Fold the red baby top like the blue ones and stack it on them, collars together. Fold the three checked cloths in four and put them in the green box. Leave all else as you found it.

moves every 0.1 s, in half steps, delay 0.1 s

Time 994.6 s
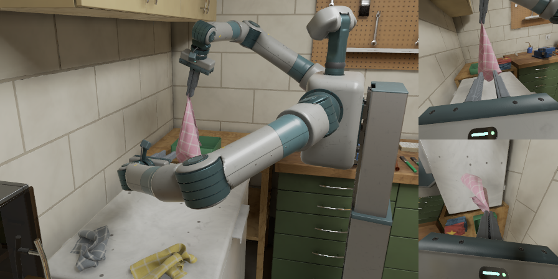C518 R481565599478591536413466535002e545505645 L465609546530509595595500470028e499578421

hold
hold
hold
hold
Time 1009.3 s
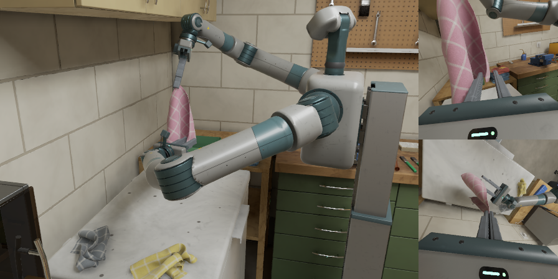C518 R468556592477591465505466406002e545528664 L482609589544500590590500456031e483589451

hold
hold
L502498502500500500495
L504498501
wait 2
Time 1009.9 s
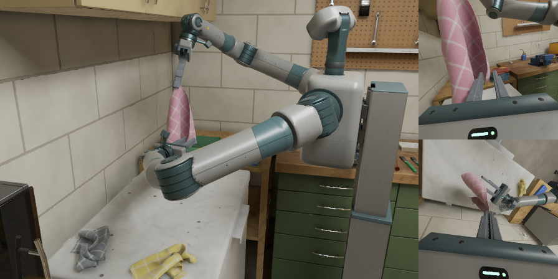C518 R468556592477591465505466406002e545528664 L482609589544500590590500456026e483589451

hold
L504498499500500500492
hold
L504498501500500500490
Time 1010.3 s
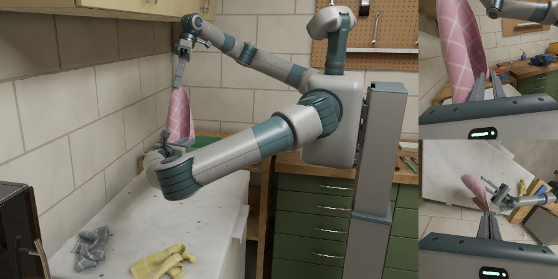C518 R468556592477591465505466406002e545528664 L483609589544500590590500456018e483589451

hold
hold
L504498501500500500497
hold
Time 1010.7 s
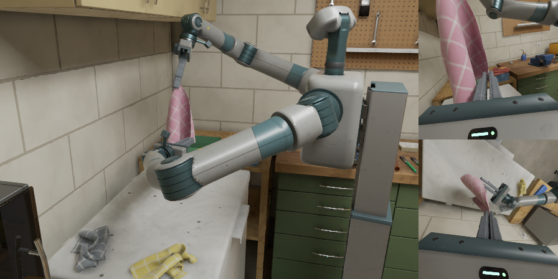C518 R468556592477591465505466406002e545528664 L483609589544500590590500456002e483589451

L504498501500500500506
hold
hold
L504498501500500502495
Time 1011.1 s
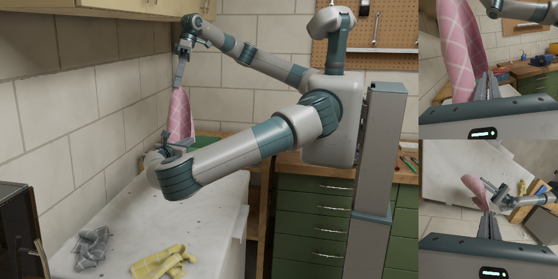C518 R468556592477591465505466406002e545528664 L483609589544500590590499456006e483589451

hold
hold
L504498499500500500500
hold
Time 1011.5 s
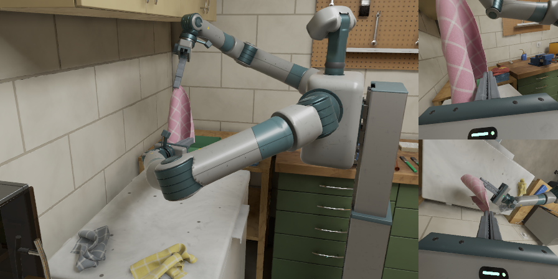C518 R468556592477591465505466406002e545528664 L483609589543500590590500457002e483589451

hold
L502498502
hold
hold
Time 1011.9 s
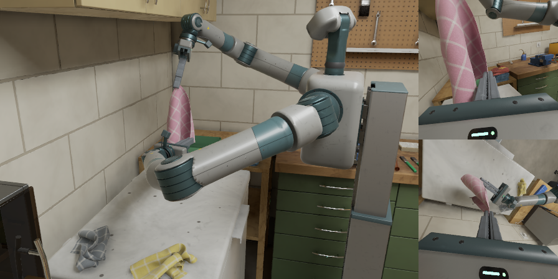C518 R468556592477591465505466406002e545528664 L483609589543500590590500457002e484589451

hold
hold
hold
R505498503500504498500 L502498498498500500500
R507500507499510496500 L499498496494500503500
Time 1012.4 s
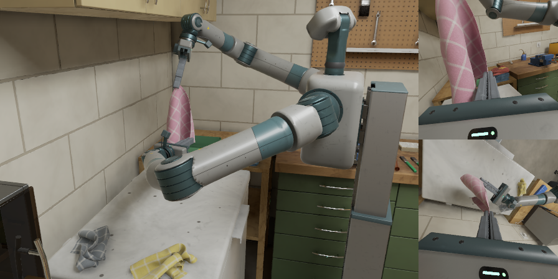C518 R468556592477591465505466406002e545528664 L483609589544500590590500456002e484589451

R510502511497516494500 L496496490490498504500
R514504512497522492500 L496494486487498506500
R516506514496526490500 L495494483485496506500
R521508515496530488500 L495494481483496509500
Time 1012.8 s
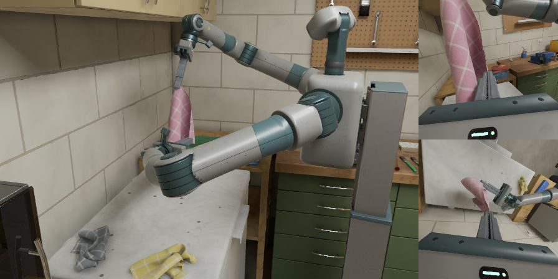C518 R469557593477591466495464407002e546528665 L482609587543506590590499457002e483586449

R521510517496532486500 L495494481481496509500
R521512519496534486500 L495492481481498509500
R523514519496534486500 L497492480481498509500
R523514519496534486500 L497492480481498509500
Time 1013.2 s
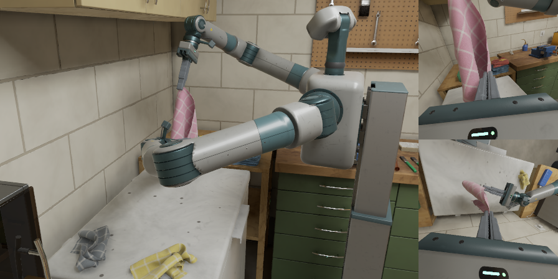C518 R472559596478592468475463410002e548527667 L481608584540517590591500459002e483577446

R525516516494534487500 L499492478481496509500e497440492
R525516516494534487500 L497492478481496509500
R527518516496532488500 L499492480481496507500
R527520518496534486500 L499492480481496507500
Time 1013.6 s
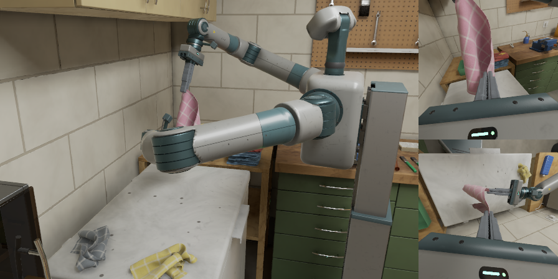C518 R476562598479593470455463419002e551528670 L480607580537528588592500461002e483568443

R529520518494536487500 L501492478479498509500
R529522518492540487500 L501490478475498510500
R531526515492542487500 L503488477474500512500
R533528517492544485500 L504488477472500513500
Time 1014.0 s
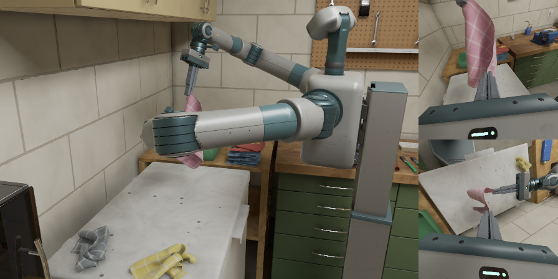C518 R480566601480594471436465432002e554528674 L479606576534541585593500463002e484558441

R537532518490546485500 L506488475472500513500
R539536518490546485500e529510530 L506488473471500511500
R539538518490546485500e531510532 L506486473471500511500
R541540516490546485500 L506486475471500511500
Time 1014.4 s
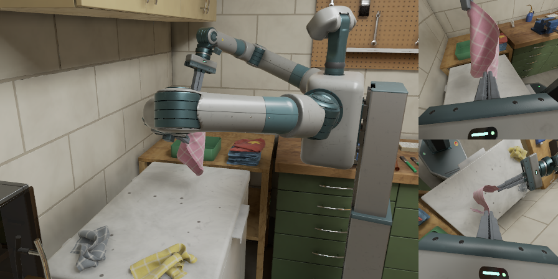C518 R485572604480594472417468454002e559530679 L480604572531556577593500463002e485544442

R541538516490546485500 L506488477471500511500
R539540514490546485500 L506488477472500513500
R537538514490546485500 L509488478472500513500e507436529
R536538512490546485500 L509488482472500513500e505440534
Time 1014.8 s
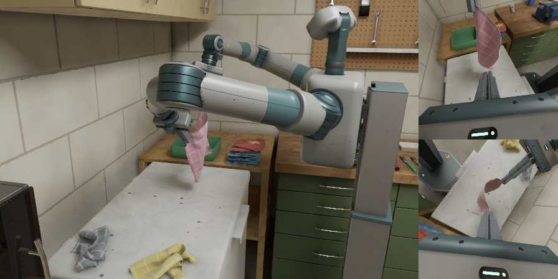C518 R492579607480594471406474480002e564532684 L480602568527569567593500463002e486531444

R536536512492540487500 L508490485472500513500e503452532
R534534511492534489500 L508490489474500512500e499462533
R532530511493528491500 L511492490476500512500e498474527
R530530509494526491500 L511492492478502512500e496478529
